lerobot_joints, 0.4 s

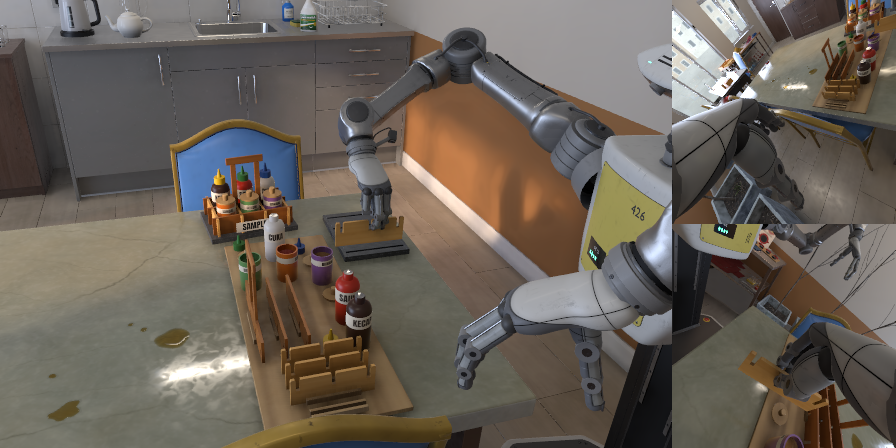R joints 103 84 -120 103 -24 58 82, 507 -269 179, -1 9 -100, -19 98 9, 0, tips 17 42 133, 26 57 135, 7 57 134, -11 47 60. L joints 21 86 26 130 103 -93 25, 453 400 350, 0 0 -100, -91 42 0, 104, tips 9 10 133, 25 -112 135, 7 -113 135, -11 -113 131. Torso joints 597. Base. Camera 694 829 763, -8 -88 -47, -100 8 1
{"right_j1.pos": 102.7, "right_j2.pos": 84.5, "right_j3.pos": -119.6, "right_j4.pos": 102.8, "right_j5.pos": -24.2, "right_j6.pos": 58.4, "right_j7.pos": 81.6, "right_grip.pos": 0, "right_thumb_x.pos": 17.3, "right_thumb_y.pos": 41.9, "right_thumb_z.pos": 132.7, "right_index_x.pos": 25.7, "right_index_y.pos": 57.1, "right_index_z.pos": 134.7, "right_middle_x.pos": 6.8, "right_middle_y.pos": 57.2, "right_middle_z.pos": 134.4, "right_ring_x.pos": -11.0, "right_ring_y.pos": 46.8, "right_ring_z.pos": 60.4, "left_j1.pos": 21.0, "left_j2.pos": 86.2, "left_j3.pos": 26.5, "left_j4.pos": 129.7, "left_j5.pos": 103.4, "left_j6.pos": -92.8, "left_j7.pos": 25.4, "left_grip.pos": 100, "left_thumb_x.pos": 8.8, "left_thumb_y.pos": 10.0, "left_thumb_z.pos": 133.1, "left_index_x.pos": 24.9, "left_index_y.pos": -112.4, "left_index_z.pos": 134.9, "left_middle_x.pos": 6.5, "left_middle_y.pos": -112.6, "left_middle_z.pos": 135.3, "left_ring_x.pos": -11.3, "left_ring_y.pos": -113.2, "left_ring_z.pos": 131.3, "t1.pos": 596.7, "forward.pos": 0.0, "left.pos": 0.0, "turn_left.pos": 0.0}

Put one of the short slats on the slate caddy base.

{"right_j1.pos": 95.7, "right_j2.pos": 91.7, "right_j3.pos": -120.9, "right_j4.pos": 98.2, "right_j5.pos": -26.1, "right_j6.pos": 64.5, "right_j7.pos": 70.4, "right_grip.pos": 0, "right_thumb_x.pos": 22.3, "right_thumb_y.pos": 86.9, "right_thumb_z.pos": 103.7, "right_index_x.pos": 19.5, "right_index_y.pos": 32.2, "right_index_z.pos": 121.4, "right_middle_x.pos": 4.5, "right_middle_y.pos": 34.1, "right_middle_z.pos": 119.2, "right_ring_x.pos": -11.0, "right_ring_y.pos": 46.9, "right_ring_z.pos": 60.4, "left_j1.pos": 21.1, "left_j2.pos": 86.3, "left_j3.pos": 26.3, "left_j4.pos": 129.7, "left_j5.pos": 103.4, "left_j6.pos": -92.8, "left_j7.pos": 25.4, "left_grip.pos": 100, "left_thumb_x.pos": 8.8, "left_thumb_y.pos": 9.9, "left_thumb_z.pos": 133.1, "left_index_x.pos": 24.9, "left_index_y.pos": -112.5, "left_index_z.pos": 134.8, "left_middle_x.pos": 6.5, "left_middle_y.pos": -112.6, "left_middle_z.pos": 135.3, "left_ring_x.pos": -11.3, "left_ring_y.pos": -113.2, "left_ring_z.pos": 131.3, "t1.pos": 596.5, "forward.pos": 0.0, "left.pos": -0.1, "turn_left.pos": 0.0}
